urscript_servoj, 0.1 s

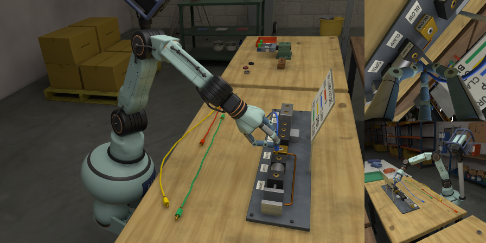R joints 33 7 92 54 48 -75, 583 -186 123, 67 18 -72, 69 18 70, 8, tips 0 -14 146, 10 4 146, -10 4 146. Torso joints 59. Base. Camera 639 -1170 706, -30 84 -46, 95 30 -8
servoj([0.5675, 0.1251, 1.6067, 0.9406, 0.8330, -1.3062])
rq_move(241)
set_thumb([0.000, -0.014, 0.146])
set_index([0.010, 0.004, 0.146])
set_middle([-0.010, 0.004, 0.146])
set_torso([0.059])
set_base([0.000, 0.000, 0.0000])

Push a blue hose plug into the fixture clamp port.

servoj([0.5437, 0.1487, 1.5771, 0.9349, 0.8156, -1.2878])
rq_move(255)
set_index([0.000, 0.002, 0.141])
set_middle([0.000, 0.002, 0.141])
